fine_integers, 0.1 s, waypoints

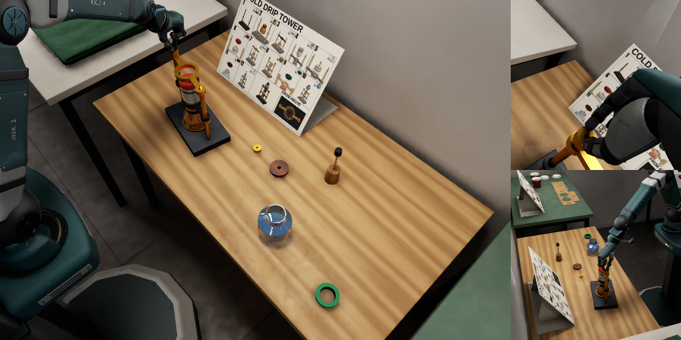R 618 271 268, 0 14 -99, 97 24 3, 0, tips 7 36 123, 17 57 125, 7 44 74. Base. Camera 155 -549 966, 39 41 -82, 72 -69 0
61777,27089,26839,-18756,-24024,-1646,0,746,3569,12283,1695,5736,12469,664,4392,7396,0,0,0

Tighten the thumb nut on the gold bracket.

61813,26707,24553,-19782,-22116,-2189,74,1980,3668,12416,1505,6141,12665,660,4316,7467,7,0,8
